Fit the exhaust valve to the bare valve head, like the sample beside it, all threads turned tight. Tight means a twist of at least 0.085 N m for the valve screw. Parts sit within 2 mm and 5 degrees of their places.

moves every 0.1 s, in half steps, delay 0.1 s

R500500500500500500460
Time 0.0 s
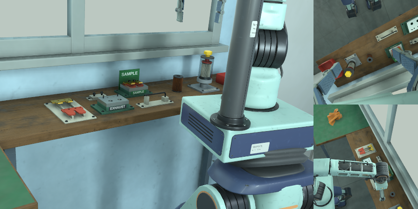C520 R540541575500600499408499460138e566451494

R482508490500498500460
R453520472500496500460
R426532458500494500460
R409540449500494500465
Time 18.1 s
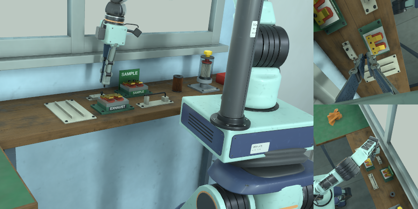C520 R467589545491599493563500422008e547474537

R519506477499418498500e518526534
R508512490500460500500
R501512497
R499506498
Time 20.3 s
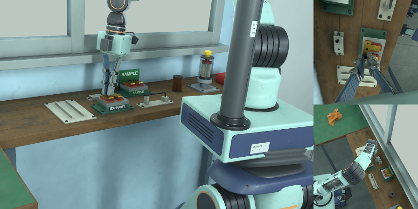C520 R469597541491599491579502439008e547477541

R499502498500606500500
R499500498498602501500
R499500498498566501500
R499500498500524500500
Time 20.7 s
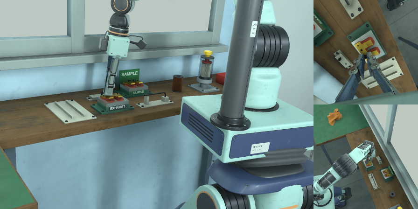C520 R469597541488599499524502403008e543470530

hold
hold
R500500500500498500510
hold
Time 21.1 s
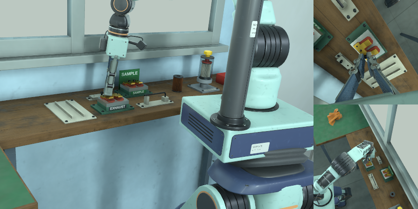C520 R469597541488599499522502402011e543469530

R500500500
hold
R500498500
R500488500
R499480505500508500500
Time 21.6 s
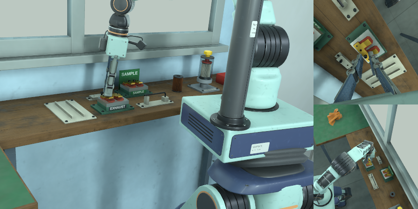C520 R469596541488599499522502403019e543469529

R488486528500544500500
R479496554498582501500
R471504568498598501500
R473506572498600501500
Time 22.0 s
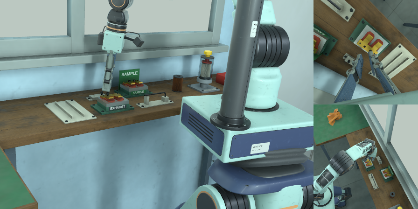C520 R466594549488599503481501402019e538469527

R474512566499604503500
R479518554502596503500
R488518530501560502500e469516499
R496516509e490510506
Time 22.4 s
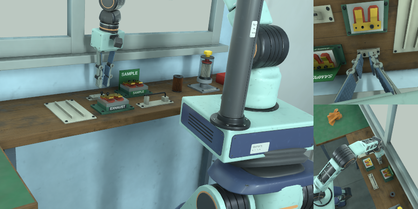C520 R461597562493599509422500438019e529474526

hold
hold
hold
hold
